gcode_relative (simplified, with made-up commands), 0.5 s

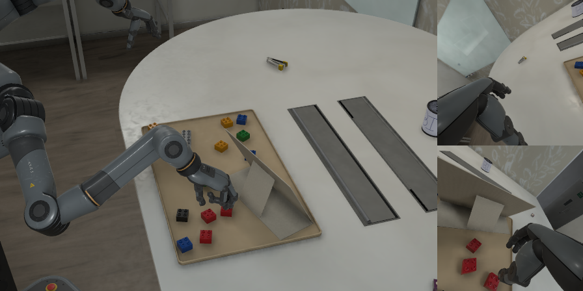R 290 -703 1185, -1 0 -100, 63 -78 -1, 45, tips 17 16 124, 26 77 125, 6 78 125, -13 40 66. L 601 -83 1312, 0 0 -100, -100 0 0, 96, tips 17 13 122, 29 -106 123, 6 -107 125, -18 -107 121. Camera -498 -1458 2225, 57 54 -62, 68 -73 0

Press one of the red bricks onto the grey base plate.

T1 G91 G1 X-29.0 Y1.9 Z-45.3 A-0.2 B-0.2 C0.5 S46.1
T1 M100 (ring) 0.0 0.0 1.1
T2 G91 G1 X0.2 Y0.4 Z0.0
